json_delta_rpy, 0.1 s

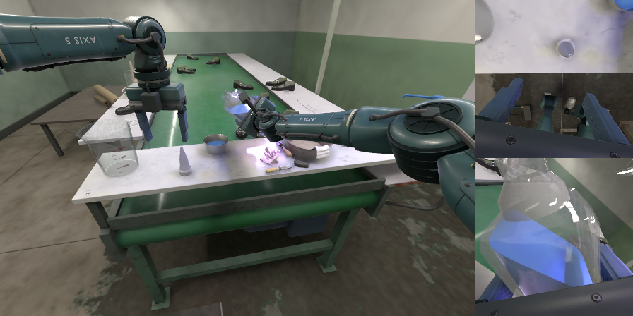R 775 29 130, 92 38 -14, 34 -54 77, 82. L 542 214 147, 1 0 -100, 4 -100 0, 80. Camera 118 7 375, 83 6 -56, 8 -100 0

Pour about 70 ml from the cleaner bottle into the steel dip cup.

{"right": {"position": {"x": -0.2, "y": -0.1, "z": -0.6}, "rotation": {"roll": -0.6, "pitch": -0.4, "yaw": 0.0}, "grip": 0.69}}
